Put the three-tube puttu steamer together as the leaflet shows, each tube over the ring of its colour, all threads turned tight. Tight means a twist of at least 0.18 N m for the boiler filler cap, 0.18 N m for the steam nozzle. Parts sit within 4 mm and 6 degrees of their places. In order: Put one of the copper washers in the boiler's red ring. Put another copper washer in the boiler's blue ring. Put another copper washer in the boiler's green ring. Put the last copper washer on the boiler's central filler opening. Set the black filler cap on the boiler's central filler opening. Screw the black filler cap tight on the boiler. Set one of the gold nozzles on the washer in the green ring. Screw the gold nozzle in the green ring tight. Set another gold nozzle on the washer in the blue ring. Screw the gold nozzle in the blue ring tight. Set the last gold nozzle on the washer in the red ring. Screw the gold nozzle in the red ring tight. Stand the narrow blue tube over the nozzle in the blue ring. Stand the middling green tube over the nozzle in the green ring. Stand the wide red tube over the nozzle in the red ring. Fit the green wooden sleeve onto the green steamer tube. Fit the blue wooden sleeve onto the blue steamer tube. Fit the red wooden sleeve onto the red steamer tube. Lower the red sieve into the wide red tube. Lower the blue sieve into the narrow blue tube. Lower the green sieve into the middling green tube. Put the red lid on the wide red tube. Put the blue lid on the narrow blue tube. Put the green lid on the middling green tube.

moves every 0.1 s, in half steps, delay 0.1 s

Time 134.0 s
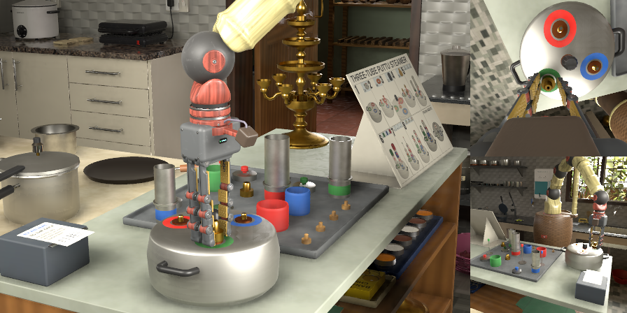C516 R485610552500600500559500581039e569481575

R504496502500390500500
R504496500498390499500
R503496499498390499500
R502496501498390499500
R502496501500390500500
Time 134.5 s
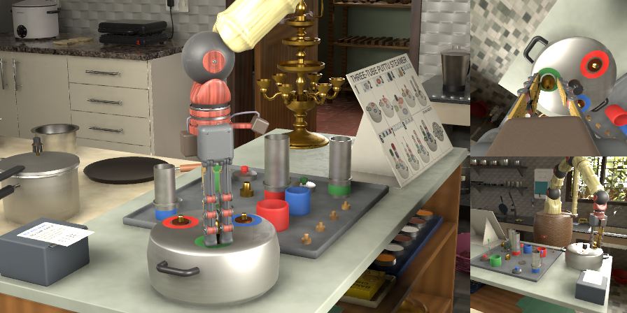C516 R485610552500600500462500593039e569482575

R504496502499390502500
R504496500498392499500
R504496502498392499500
R502496501500390500500
R504496502500390500500
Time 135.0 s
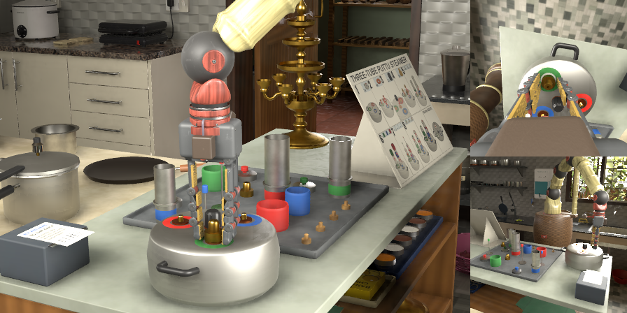C516 R485610552500600500401500517039e569482575

R503496499498390499500
R504496502498390499500
R504496502497390501500
R504496502497390501500
R503496499500390500500
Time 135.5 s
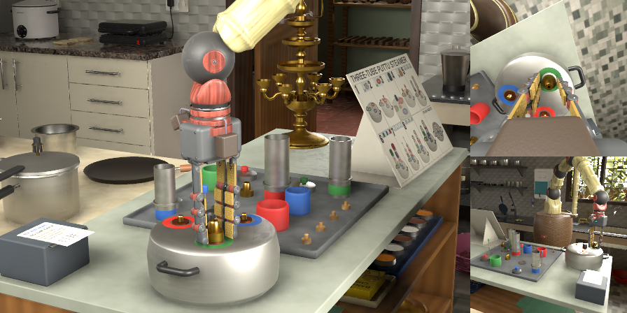C516 R485610552500600500434500425039e569481575

R503496499500394500500
R503496499500414500500
R504496502500438500500
R504496502500466500500
hold
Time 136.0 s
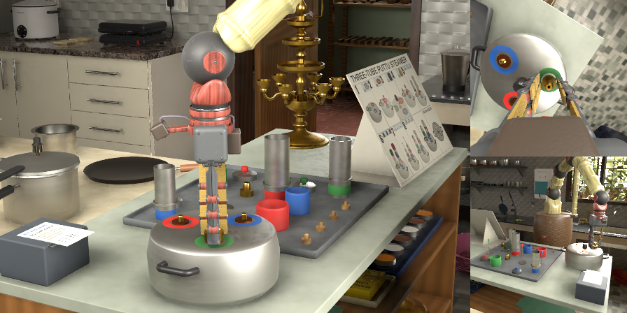C516 R485610552500600501505501400039e569481575

hold
R502496501500500500477
hold
Re488502497
hold
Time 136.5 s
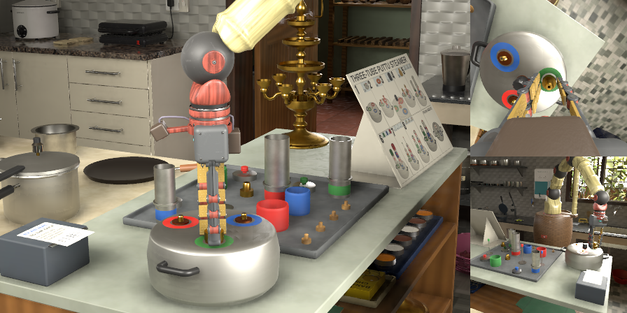C516 R485610552500600501508501400038e569482575

hold
hold
R505496504
hold
hold
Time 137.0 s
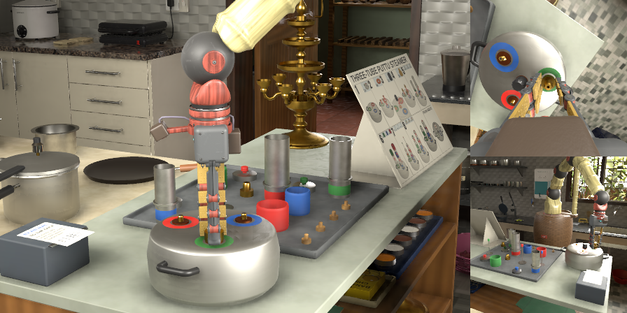C516 R485610552500600500508500400030e569481574

hold
R505496504500546500500
R505496504500592500500
R505496504502610501500
R505496504502610501500
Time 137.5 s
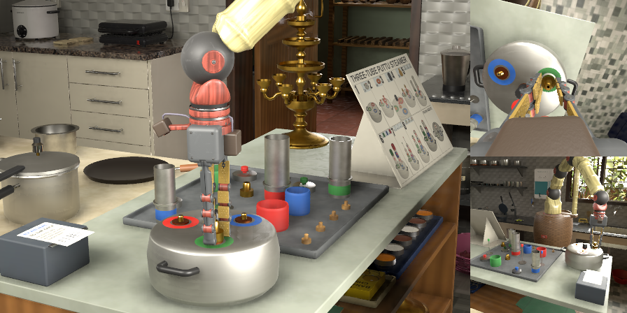C516 R485610552500600500466500406029e569481575

R505496504502610501500
R505496504502610501500
R505496502503610499500
R505496502503612499500
R505496502503612499500
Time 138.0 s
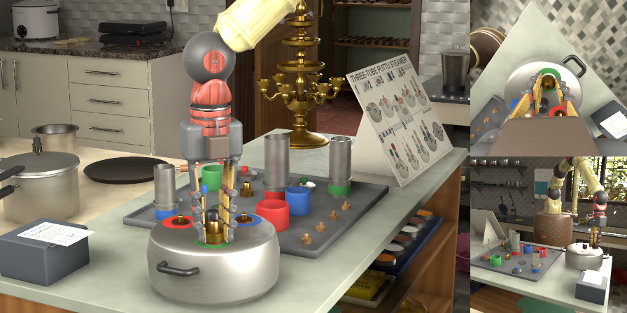C516 R485610552500600499402499479029e569481575

R505494502503610499500
R505494502503610499500
R504494502501610498500
R504494502500610500500
R504494502500610500500
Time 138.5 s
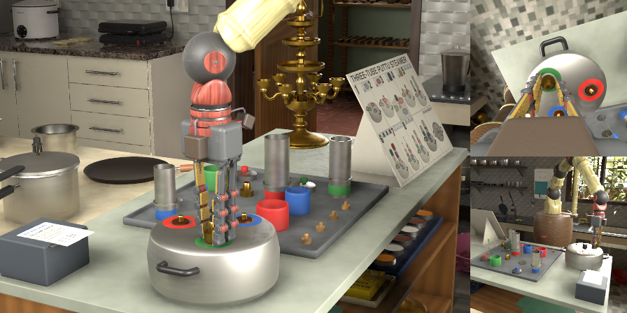C516 R485610552500600500430500572029e569481575

R504494502502610501500
R503494503502610501500
R503494503502610501500
R503494503502610501500
R503494503502610501500
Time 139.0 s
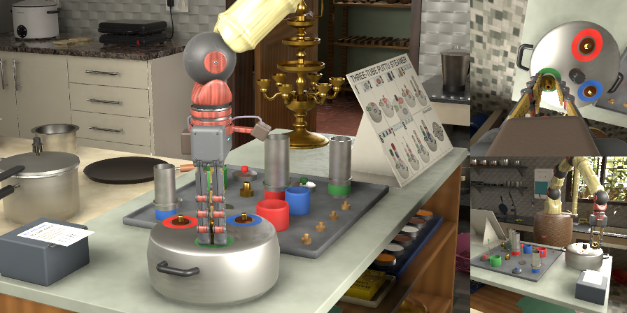C516 R486610552500600500524500597029e569481575

R503494503502610501500
R503494503502610501500
R502494505502610501500
R502494505502608501500
R502494505502606501500
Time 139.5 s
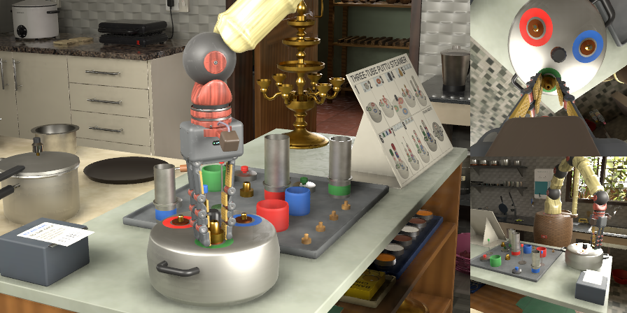C516 R486610552500600500595500531029e569481575

R502494505502588501500
R504494506502566501500
R504494506502546501500
R504494506502534501500
R504494506502528501500
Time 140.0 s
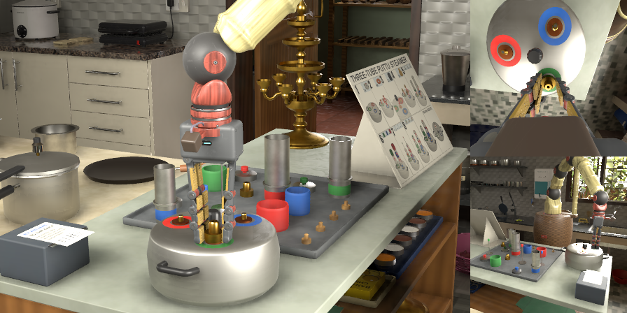C516 R486610552500600499594500467029e569481575

R504494506502528501500
R504494506502528501500
R504494506502528501500
R504494506503528499500
R504494506503526499500
